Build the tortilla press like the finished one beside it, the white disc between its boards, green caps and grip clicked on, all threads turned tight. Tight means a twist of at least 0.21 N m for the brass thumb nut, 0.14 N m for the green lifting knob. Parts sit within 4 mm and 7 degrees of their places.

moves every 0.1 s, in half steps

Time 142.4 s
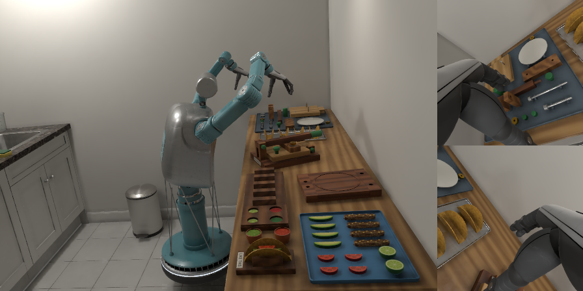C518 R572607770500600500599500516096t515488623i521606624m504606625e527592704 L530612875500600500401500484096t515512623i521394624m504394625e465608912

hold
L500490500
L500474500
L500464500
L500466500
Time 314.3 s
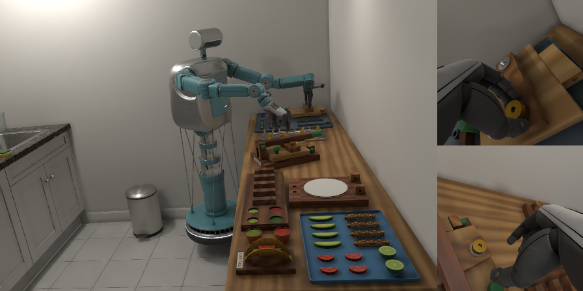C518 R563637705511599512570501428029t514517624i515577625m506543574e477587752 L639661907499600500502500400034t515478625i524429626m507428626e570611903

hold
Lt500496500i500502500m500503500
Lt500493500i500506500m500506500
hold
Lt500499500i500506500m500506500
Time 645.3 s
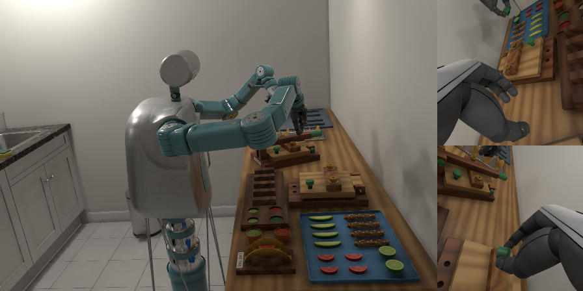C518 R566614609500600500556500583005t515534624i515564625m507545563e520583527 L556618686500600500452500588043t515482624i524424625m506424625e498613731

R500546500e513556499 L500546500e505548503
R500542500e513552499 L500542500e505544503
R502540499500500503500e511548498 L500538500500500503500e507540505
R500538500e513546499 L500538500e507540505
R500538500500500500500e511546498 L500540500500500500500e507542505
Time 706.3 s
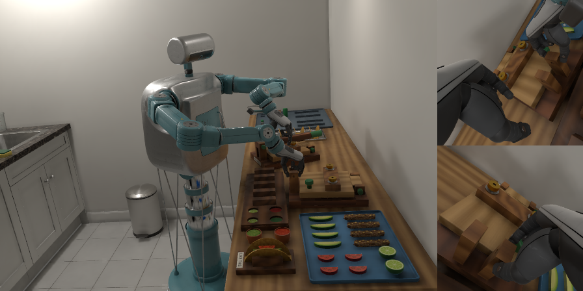C518 R557655605502598518599501483017t515524624i515568625m507545562e464596578 L553633643498600501418498557029t515484625i515423625m507456574e563590724

Rt500499500i500501500
Rt500499500i500501500
Rt500498500i500502500
Rt500498500i500502500
Rt500495500i500506500m500499502
Rt500493500i500507500m500499506
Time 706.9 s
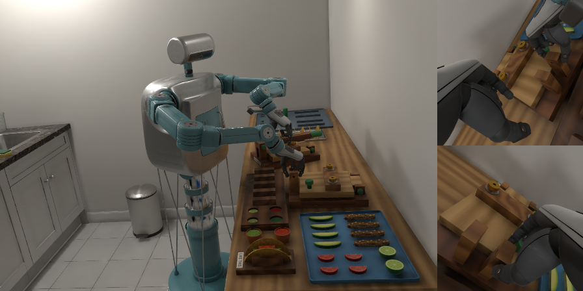C518 R557655605502598518599501483023t514521625i515572626m507545563e464596578 L553633643498600501418498557029t515484625i515423625m507456574e563590724

Rt501495500m500500507
Rm500500506
Rm500500506
hold
Rm500499504
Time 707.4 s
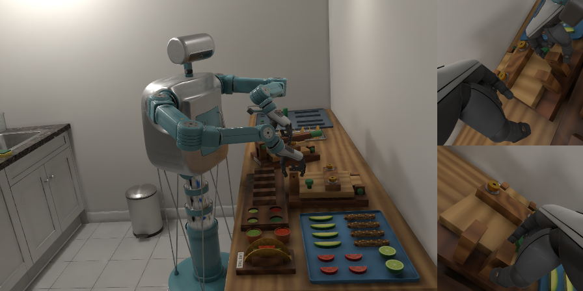C518 R557655605502598518599501483030t515516625i515577626m507544572e464596578 L553633643498600501418498557029t515484625i515423625m507456574e563590724

hold
hold
R500482500
R500464500
R500450500
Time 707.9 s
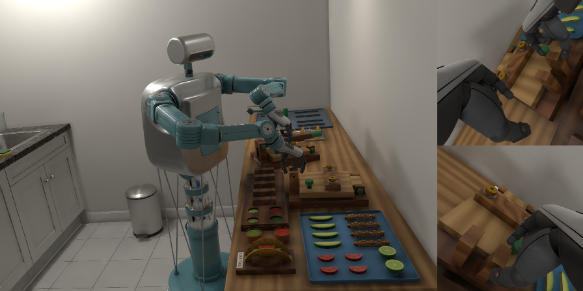C518 R557650605502598518599501483030t515516625i515577626m507543574e463594577 L553633643498600501418498557029t515484625i515423625m507456574e563590724

R500446500
R500450500
R500462500
R500480500
R500494500
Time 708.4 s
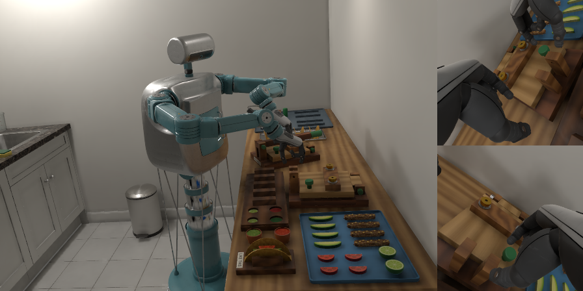C518 R557640605502598518599501483030t515516625i515577626m507543574e463589576 L553633643498600501418498557029t515484625i515423625m507456574e563590724

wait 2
Ri501501500
Rt500494501i502508501m499501511
Rt500484501i505518501m498513534
Rt500476499i507524499m499544548
Rt500478498m501558539
Ri505511497m502549518
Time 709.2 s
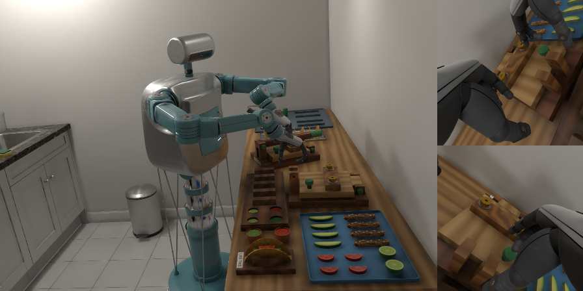C518 R557640605502598518599501483081t515494625i521601626m505578623e463589576 L553633643498600501418498557029t515484625i515423625m507456574e563590724

Rm501528502
hold
hold
Ri500501500
hold
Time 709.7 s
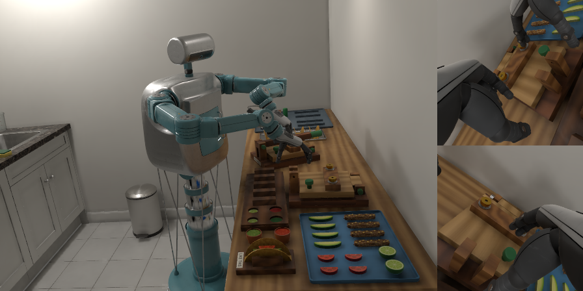C518 R557640605502598518599501483096t515488623i524606624m506606625e463589576 L553633643498600501418498557029t515484625i515423625m507456574e563590724

R509500495497500500500t500510501i500489501m500494500
R522500486491500502500t500516501i500483501m500488500
R537504476486502502500t500516501i500485501m500487500
R549514465480504502500t500513500i500487500m500488500
R548534466480504502500t500513500i500487500m500488500
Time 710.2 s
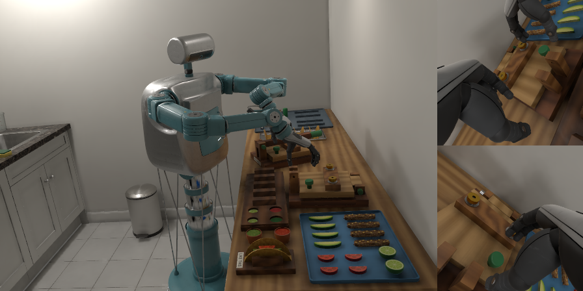C518 R566643599501600506598501482067t515507624i524586625m506591625e470589580 L553633643498600501418498557029t515484625i515423625m507456574e563590724

R536552474483502502500t500507500i500489500m500488500
R521558484489500499500t500506500i500495500m500488500
R510548494t500504500i500497500m500495500
R503530497m500495500 L500500500
R500512500t500499500i500499500m501500500
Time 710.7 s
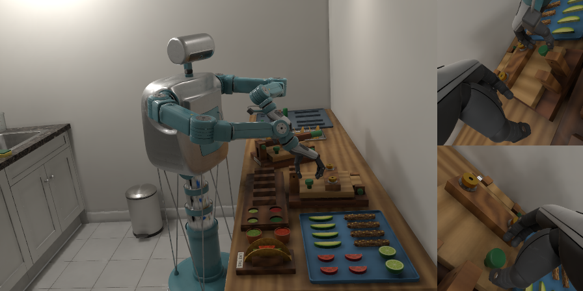C518 R570654595500600500598500481048t515515624i524577625m506578625e475594584 L553633643498600501418498557029t515484625i515423625m507456574e563590724

Rt500504500i500497500m500497500
Rt500501500i500499500m500499500
Rt500505500i500498500m500497500
R500506500500502500500t500501500i500501500m501500500
R500520500m501500500
R500530500t500499500m500501500
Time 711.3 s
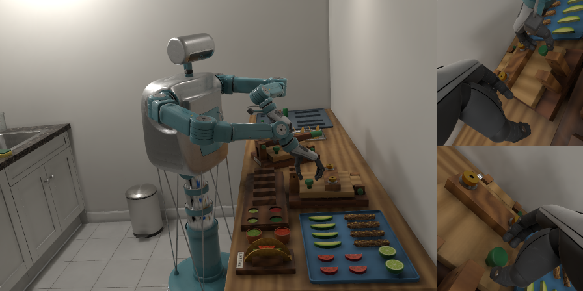C518 R570656596501600500598499481044t515518624i524576625m507576625e475595585 L553633643498600501418498557029t515484625i515423625m507456574e563590725

R500528500
R500520500
R500510500
hold
hold
Rt500503500i500498500m500497500
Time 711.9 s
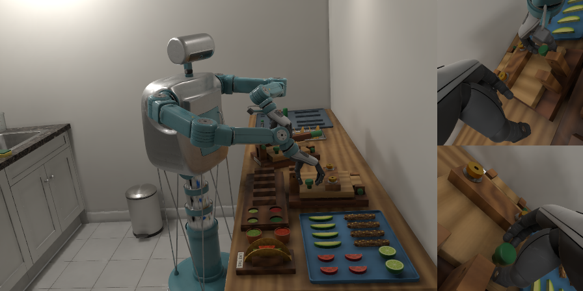C518 R570660596501600500598499481045t515517624i524576625m506577625e476597586 L553633643498600501418498557029t515484625i515423625m507456574e563590725

Rt500505500i500495500m500495500
hold
Rt500504500i500496500m500495500
Rt500504500i500496500m500495500
Rt500504500i500496500m500495500
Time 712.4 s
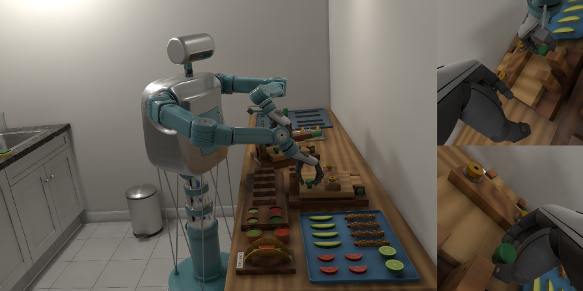C518 R570660596501600500598499481032t515523624i524570625m506569625e476597585 L553633643498600501418498557029t515484625i515423625m507456574e563590725

Rt500504500i500496500m500495500
Rt500504500i500496500m500495500
Rt500504500i500496500m500501500
Rt500503499i500499500m500498499
Rt500509498i499497499m500495498
Rt501513496i499494498m500492497
Rt500510498i499495499m500494498
Rt501510498i499495499m499493498
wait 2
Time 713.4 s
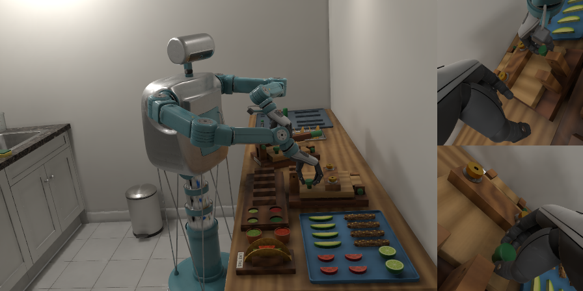C518 R570660596501600500598499481025t515527624i524567625m506567625e476597585 L553633643498600501418498557029t515484625i515423625m507456574e563590725

R500498497m500494498
R500496494
R502498490
R502500490t500512497i500494499m500493498
R502502496t500513497
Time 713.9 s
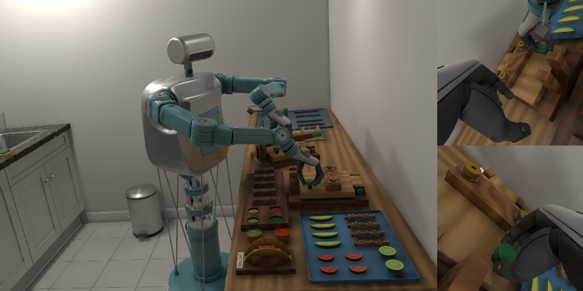C518 R570660594501600500598499481024t516527624i524566625m506566625e476597586 L553633643498600501418498557029t515484625i515423625m507456574e563590725

Rt501515496i499493498m500492497
hold
hold
R502498499
R502496499
R503498500
R503500500
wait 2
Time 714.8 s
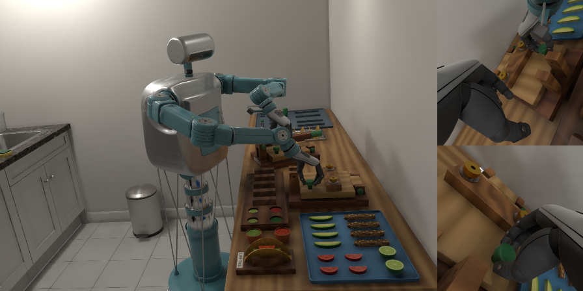C518 R570660594500600500598500481024t515527624i524566625m507566625e476597586 L553633643498600501418498557029t515484625i515423625m507456574e563590724

R503498503
hold
hold
R504500505500500500500
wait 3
Rt501508498i500497499m500497499
Rt500501500i500500501m500499500
Rt500499500i500501500m500501500
Rt500499500i500502500m500502500
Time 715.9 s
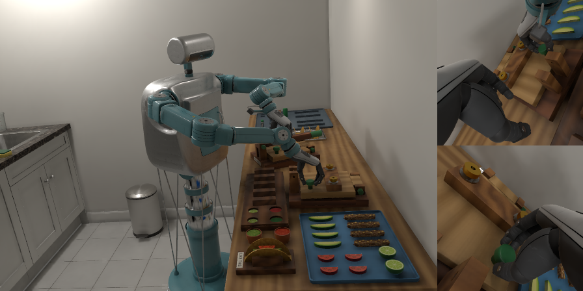C518 R571660594500600500598500480027t514524625i524566625m507567625e477597586 L553633643498600501418498557029t515484625i515423625m507456574e563590725

Rt500499500i500503500m500503500
R500502500t501498500i500504500m500503500
Rt501493500i500507500m500507500
Rt501493499
Rt500496500m500505500
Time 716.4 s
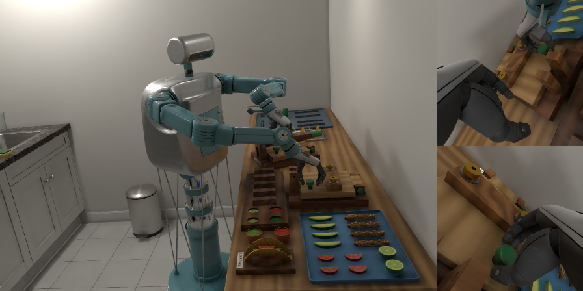C518 R571660595500600500598500481041t515518624i524574625m507574625e477597586 L553633643498600501418498557029t515484625i515423625m507456574e563590725

Ri500502500
Rt500501500
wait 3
R498478501
R494456500
R475440493
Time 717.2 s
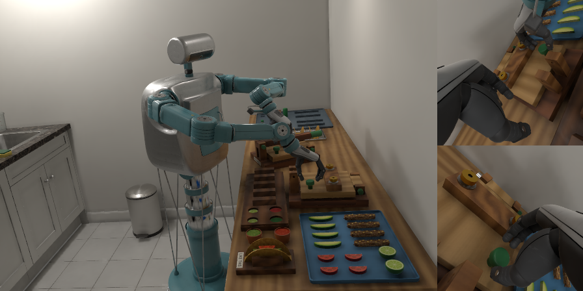C518 R570654595500600500598499481042t515518624i524575625m507575625e476595585 L553633643498600501418498557029t515484625i515423625m507456574e563590725

R451432487
R436426482
R430426481
R432428483
R436434484
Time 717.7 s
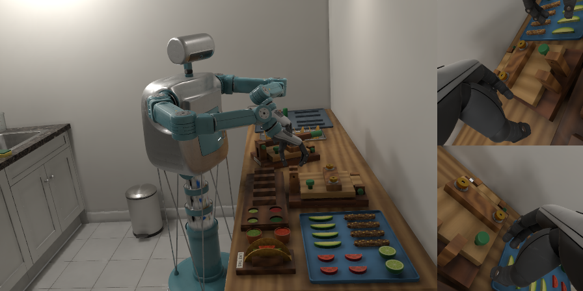C518 R553635590501600500598499480042t515518624i524575625m507575625e460585574 L553633643498600501418498557029t515484625i515423625m507456574e563590725

R451450487
R468466491
R483482496500500503500
hold
hold
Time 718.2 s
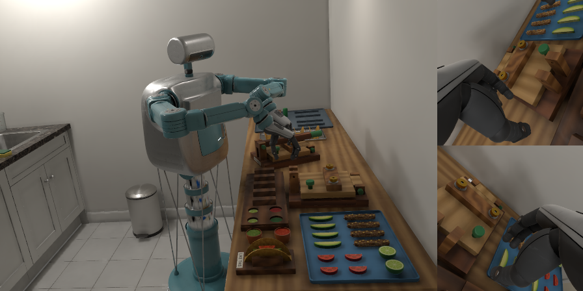C518 R547629589500600500598500480042t515518624i524575625m507575625e453582572 L553633643498600501418498557029t515484625i515423625m507456574e563590725

hold
B500502502
B501506507
B502511515
B503516524
B504522532
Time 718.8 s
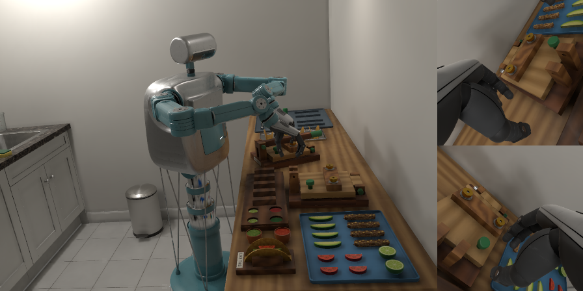C518 R555629596500600500599500485042t515518624i524575625m507575625e462582575 L558633651498600501416498554029t515484625i515423625m507456574e564590733

B505528539
B505533546
B505537552
B506541558
B506545563
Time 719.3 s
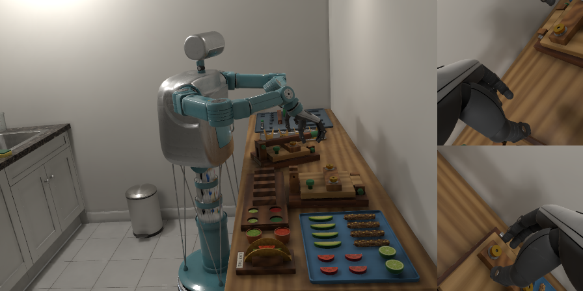C518 R584629633500600500600500503042t515518624i524575625m507575625e496582595 L577633687498600500407498537029t515484625i515423625m507456574e568590769

L501500502 B506548568
B507551572
B507553576
B507555578
B506556579
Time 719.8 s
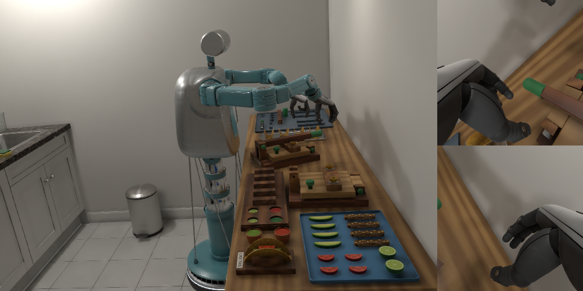C518 R614629698500600500595500531042t515518624i524575625m507575625e541582637 L593633748498600500400498510029t515484625i515423625m507456574e561590824

B506557580
B507557581
B507557580
B507556579
B507554576
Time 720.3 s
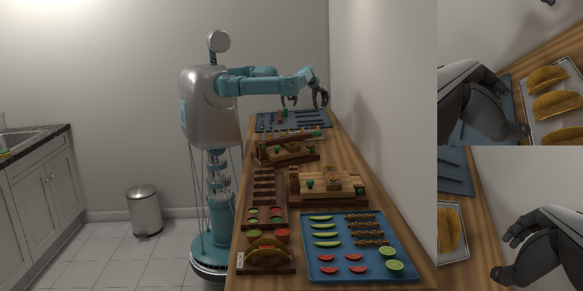C518 R625629775500600499581500559042t515518624i524575625m507575625e573582695 L589633817498600499402498479029t515484625i515423625m507456574e535590879

B507551573
B506549569
B506546565
B506542559
B505537553
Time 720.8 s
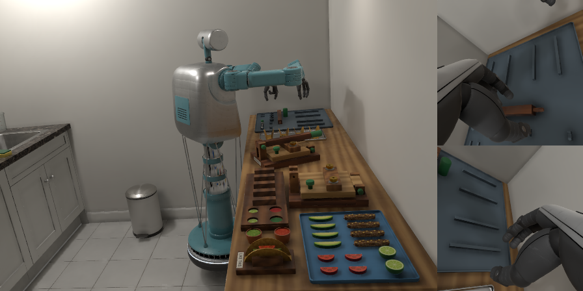C518 R614629841500600499563500578042t515518624i524575625m507575625e586582749 L569633871499600498411498454029t515484625i515423625m507456574e501590917

B505533547
B505528540
B504523533
B503518526
B502512518
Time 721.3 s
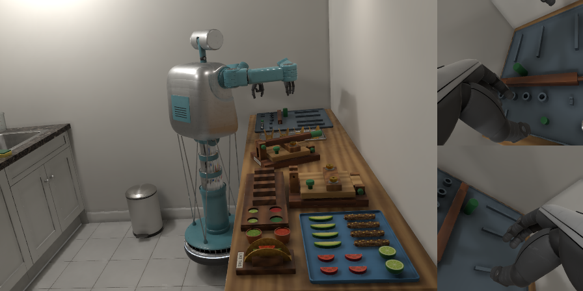C518 R601629875500600499551500586042t515518624i524575625m507575625e587582781 L552633899499600498419498441029t515484625i515423625m507456574e478590934

B501506509
hold
hold
hold
hold
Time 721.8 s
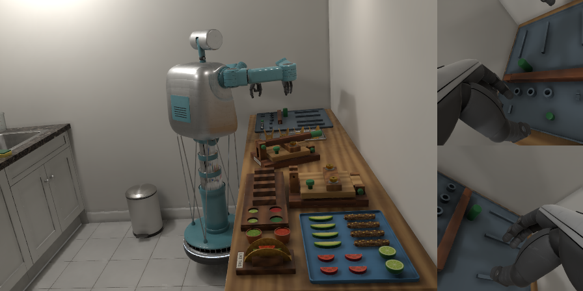C518 R600629878500600500549500587042t515518624i524575625m507575625e587582784 L550633901499600499420498440029t515484625i515423625m507456574e476590936

hold
R500504500 L500504500e502516499
R500518500e501530502 L502518499e502556496
R501536502e504554502 L500536500e505592490
R501550502e505566503 L501550502e505608488
